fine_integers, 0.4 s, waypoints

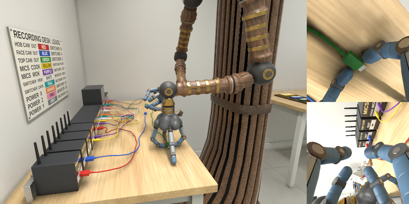R 415 -16 179, 85 50 -16, -46 56 -69, 38, tips 0 -29 179, 29 0 179, 0 29 179, -29 0 179. L 358 175 0, 0 0 -100, -99 11 0, 31, tips 0 25 162, 144 0 159, 1 -26 163, -146 0 158. Base. Camera 565 951 436, -17 -95 -25, -98 18 -3
41506,-1619,17912,-10525,13788,-1813,3814,0,-2883,17909,2901,37,17907,18,2891,17879,-2873,-47,17879,35811,17480,2,-20965,23338,9,3109,0,2517,16243,14413,11,15932,56,-2553,16256,-14587,-20,15775,0,0,0

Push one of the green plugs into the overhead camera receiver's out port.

41525,-1615,17897,-10522,13787,-1812,3765,0,-2884,17905,2908,36,17903,19,2879,17870,-2880,-46,17875,35807,17496,-85,-20960,23334,-10,2215,0,2113,16237,14645,11,15771,-46,-2048,16252,-14550,-22,15816,1,-1,0
